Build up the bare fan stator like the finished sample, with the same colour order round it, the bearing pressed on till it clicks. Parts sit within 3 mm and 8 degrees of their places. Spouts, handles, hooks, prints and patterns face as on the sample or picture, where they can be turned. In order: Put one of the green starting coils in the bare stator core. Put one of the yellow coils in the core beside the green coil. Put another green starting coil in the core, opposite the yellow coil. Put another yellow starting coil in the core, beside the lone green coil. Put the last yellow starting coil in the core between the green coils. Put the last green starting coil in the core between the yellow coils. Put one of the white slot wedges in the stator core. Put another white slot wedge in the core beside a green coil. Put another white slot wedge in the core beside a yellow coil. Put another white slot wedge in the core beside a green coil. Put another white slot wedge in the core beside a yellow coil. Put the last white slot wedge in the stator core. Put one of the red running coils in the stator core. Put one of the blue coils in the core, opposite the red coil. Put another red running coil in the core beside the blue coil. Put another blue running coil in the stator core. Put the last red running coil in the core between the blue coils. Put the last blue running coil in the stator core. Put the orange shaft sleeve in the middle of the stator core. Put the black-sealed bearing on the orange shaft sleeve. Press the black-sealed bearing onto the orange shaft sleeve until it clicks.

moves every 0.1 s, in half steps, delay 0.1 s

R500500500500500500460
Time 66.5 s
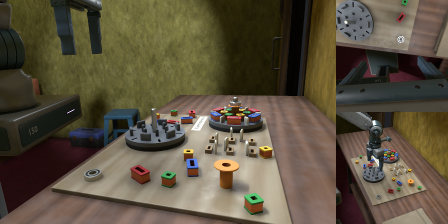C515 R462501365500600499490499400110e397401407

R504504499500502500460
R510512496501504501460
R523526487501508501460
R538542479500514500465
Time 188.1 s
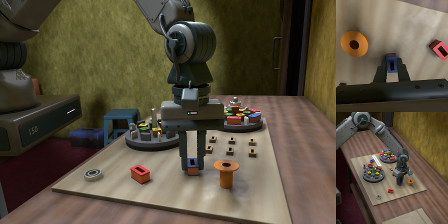C515 R511556355500600500400500502020e460438396

R479436524500496500500
R465424542500494500500
R450424558500490500500
R440438573501488501500
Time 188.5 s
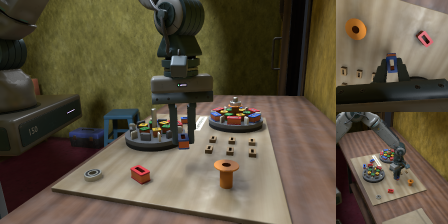C515 R504542363501600500400501497020e450426403

R433458582501488501500
R429482586500490503500
R429502586499490501500
R429520586500490500500
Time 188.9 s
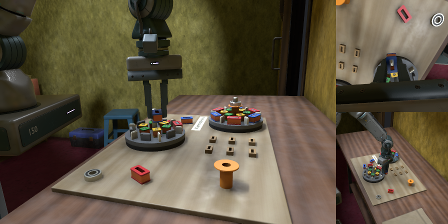C515 R490537380500600499401500489020e438415411

R431532581501490501500
R438536572501488501500
R450534561500490500500
R465526542500492500500
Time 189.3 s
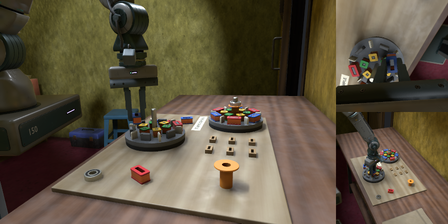C515 R478544395500600500402500481020e433413416

R477516526
R489508512
hold
hold
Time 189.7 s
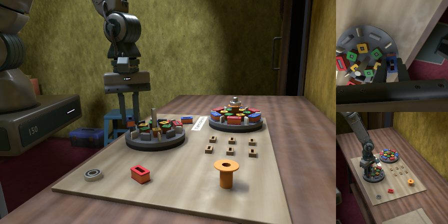C515 R475547399500600500402500480020e433413417

hold
R501502499500498500500
R501506499
R500510500
R500514500
R500512500
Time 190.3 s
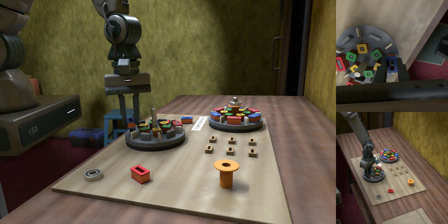C515 R475548399500600500402500479020e435414416

R500510500
R500506500
hold
hold
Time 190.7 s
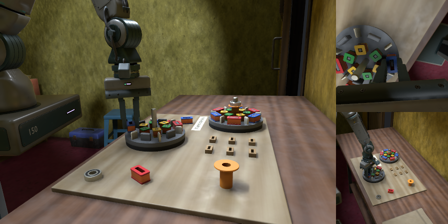C515 R475550399500600500402500479020e436414416

hold
R500504500
R500508500
R500514500
R500518500
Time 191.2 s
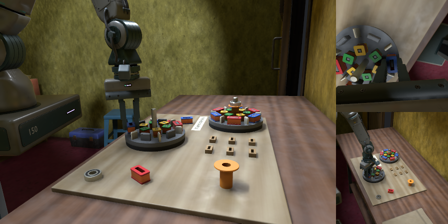C515 R475551399500600500402500479020e437415416

R500516500
R500512500
hold
hold
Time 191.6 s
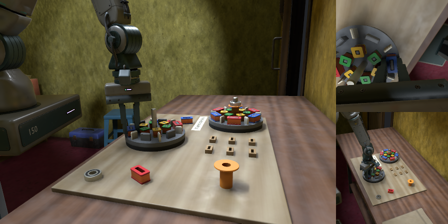C515 R475553399500600500402500479020e439416415

R500500500
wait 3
R500500500500500500510
R500500500500500500504
hold
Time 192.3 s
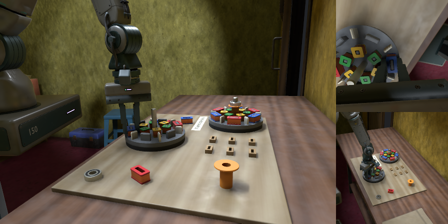C515 R475553399500600500402500479028e439416415

R500498500
R500494500
R500482500
R500470500
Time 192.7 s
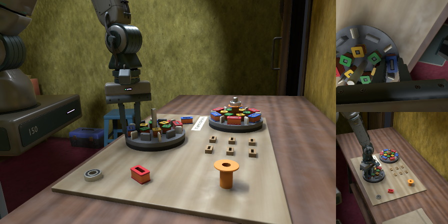C515 R475552399500600500402500479024e437415416

R502466496500498500500
R502468490500496500500
R507478472500490500500
R509488454500484500511
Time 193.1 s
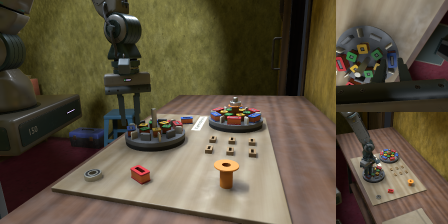C515 R475546398500600500403500477024e432412415

R518496430500478500500
R521500413500476500500
R524506401500474500500
R522512396500474500500
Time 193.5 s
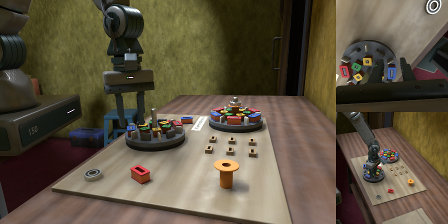C515 R479545383500600500407500462035e436415406

R522518396500474500500
R524522398500474500500
R522524408500474500500
R518522422500476500500
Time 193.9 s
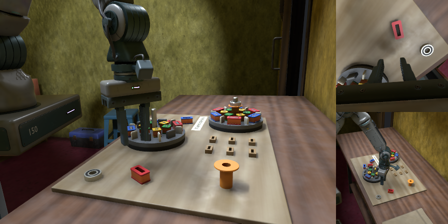C515 R483549361500600500416500446035e442421393

R511516444500480500500
R508510464499486499500
R504504483
hold
